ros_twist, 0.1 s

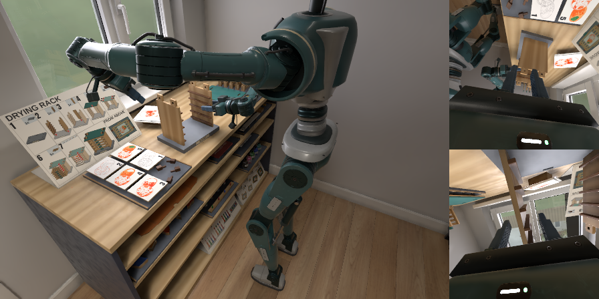R 432 -6 137, 96 -13 -25, 14 99 0, 58. L 475 342 308, -8 -57 -82, 99 -14 0, 28. Base. Camera -155 846 654, 41 -69 -60, -87 -50 -2

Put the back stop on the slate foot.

right_twist: {linear: {x: -0.125, y: -0.058, z: 0.005}, angular: {x: 0.36, y: 0.25, z: 0.01}}
right_gripper: {position: 0.058}
left_twist: {linear: {x: 0.000, y: 0.000, z: 0.000}, angular: {x: 0.00, y: 0.00, z: 0.00}}
left_gripper: {position: 0.028}
cmd_vel: {linear: {x: 0.000, y: 0.000}, angular: {z: 0.00}}
